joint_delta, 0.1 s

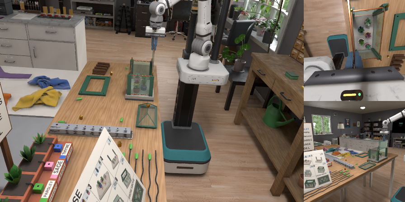R joints 55 6 111 0 63 -54, 304 -348 282, 0 0 -100, -1 -100 0, 4. Torso joints 534. Base. Camera 1712 -427 733, -86 6 -50, 2 100 8

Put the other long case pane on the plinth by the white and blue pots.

R500502504500493500496 B500500500
